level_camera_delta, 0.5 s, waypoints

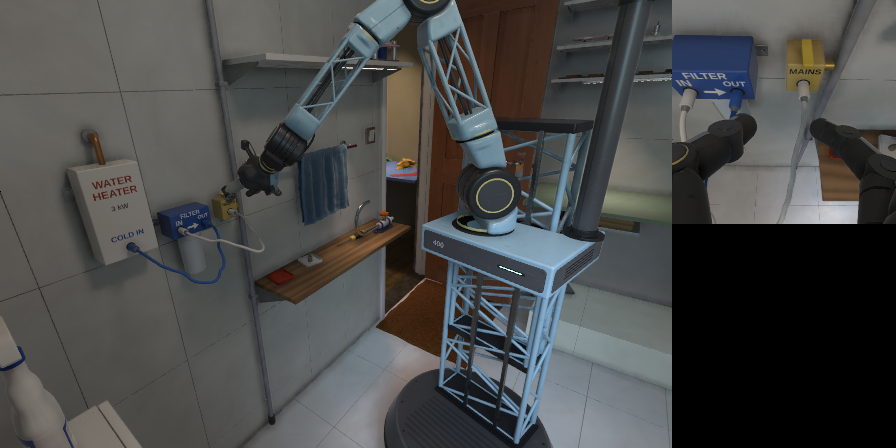R -302 279 1010, -62 59 52, 65 3 76, 50, tips 0 -38 175, 30 125 157, 0 35 178, -30 125 157. Base. Camera 1467, -2 36 93, 100 4 0

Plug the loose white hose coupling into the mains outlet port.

R502497492500500500501t500500500i500500500m500500500r500500500 B500500500
